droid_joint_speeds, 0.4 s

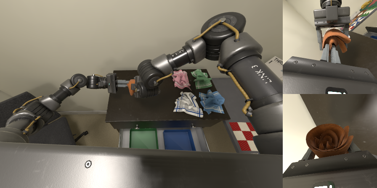R joints 95 -2 -116 111 -57 -48 102, 511 52 535, 61 31 -73, -77 0 -64, 82. L joints 36 36 -46 86 -46 39 155, 512 94 552, 0 -100 0, -54 0 -84, 8. Torso joints 932. Base. Camera 120 3 1051, 54 2 -84, 4 -100 0

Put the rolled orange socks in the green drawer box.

[0.00, 0.00, 0.00, 0.00, 0.00, 0.01, 0.00, 0.31, 0.00, 0.00, 0.00, 0.00, 0.00, 0.00, 0.00, 0.95, 0.000, 0.000, 0.000, 0.000]
